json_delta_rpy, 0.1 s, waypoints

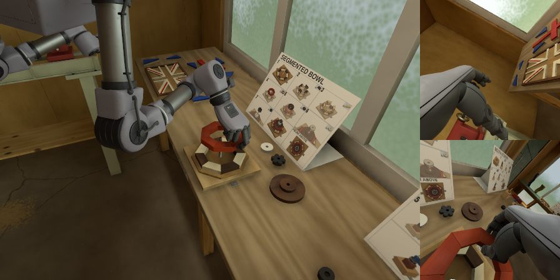R 215 -418 928, -1 0 -100, -27 -96 1, 23, tips 15 28 124, 22 66 125, 5 66 124, -12 43 56, -28 40 51. L 399 339 1004, 37 52 -77, -87 -11 -48, 96, tips 15 12 123, 26 -105 124, 5 -106 125, -16 -106 122, -40 -102 103. Base. Camera -364 -681 1461, 65 41 -64, 53 -85 -1

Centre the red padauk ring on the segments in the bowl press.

{"right": {"position": {"x": 13.7, "y": 13.0, "z": -46.4}, "rotation": {"roll": 0.2, "pitch": -0.4, "yaw": 1.8}, "grip": 0.09, "thumb": {"thumb_x": 3.8, "thumb_y": 29.1, "thumb_z": -11.1}, "index": {"index_x": -1.0, "index_y": -16.4, "index_z": -5.2}, "middle": {"middle_x": 0.0, "middle_y": -14.5, "middle_z": -6.0}, "ring": {"ring_x": 0.2, "ring_y": -0.5, "ring_z": 0.2}, "little": {"little_x": 0.3, "little_y": -0.1, "little_z": 0.3}}, "left": {"position": {"x": -0.4, "y": -0.8, "z": -0.1}, "rotation": {"roll": -0.8, "pitch": 0.6, "yaw": 0.3}}}
